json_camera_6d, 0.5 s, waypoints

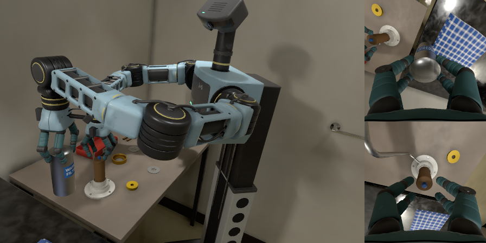R -305 115 881, -11 91 41, 98 17 -11, 41, tips 19 -29 131, 19 29 131, -19 29 131, -19 -29 131. L -324 84 637, -12 91 40, -1 41 -91, 38, tips 19 27 130, 19 -28 131, -19 -28 131, -19 27 131. Base. Camera 664, 12 -91 -40
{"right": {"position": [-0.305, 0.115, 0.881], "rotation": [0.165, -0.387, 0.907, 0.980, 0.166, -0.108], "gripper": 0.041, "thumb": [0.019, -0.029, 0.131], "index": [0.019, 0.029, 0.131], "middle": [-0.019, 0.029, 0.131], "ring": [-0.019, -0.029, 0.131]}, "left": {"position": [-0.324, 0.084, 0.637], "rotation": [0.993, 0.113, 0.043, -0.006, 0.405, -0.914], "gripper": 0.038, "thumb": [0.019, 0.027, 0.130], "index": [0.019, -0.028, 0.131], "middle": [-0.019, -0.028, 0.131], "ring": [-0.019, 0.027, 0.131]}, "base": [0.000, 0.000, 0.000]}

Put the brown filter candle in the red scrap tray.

{"right": {"position": [-0.313, 0.161, 0.901], "rotation": [0.165, -0.379, 0.910, 0.979, 0.171, -0.107], "gripper": 0.041, "thumb": [0.019, -0.029, 0.132], "index": [0.019, 0.028, 0.131], "middle": [-0.019, 0.028, 0.131], "ring": [-0.019, -0.029, 0.131]}, "left": {"position": [-0.324, 0.084, 0.638], "rotation": [0.993, 0.112, 0.043, -0.006, 0.404, -0.915], "gripper": 0.024, "thumb": [0.017, -0.011, 0.112], "index": [0.022, 0.027, 0.090], "middle": [-0.016, 0.026, 0.089], "ring": [-0.016, -0.027, 0.089]}, "base": [0.000, 0.000, 0.001]}
